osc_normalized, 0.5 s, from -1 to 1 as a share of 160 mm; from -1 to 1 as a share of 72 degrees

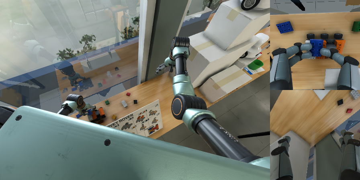R 615 -90 334, 0 0 -100, 0 100 0, 126, tips 0 -75 146, 12 74 147, -12 74 147. L 296 437 78, 0 -1 -100, 60 -80 1, 19, tips 0 21 130, 12 -15 131, -12 -15 131. Base. Camera 118 17 928, 47 11 -87, 24 -97 0

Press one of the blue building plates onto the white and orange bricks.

[0.000, 0.000, 0.000, 0.000, 0.000, 0.000, -1.00, 0.000, 0.000, 0.000, 0.000, 0.000, 0.000, 0.000, 0.000, 0.000, 0.001, -0.001, -0.022, 0.000, -0.001, 0.026, 0.94, 0.000, 0.000, 0.000, 0.000, 0.000, 0.000, 0.000, 0.000, 0.000, 0.000, 0.000, 0.000]
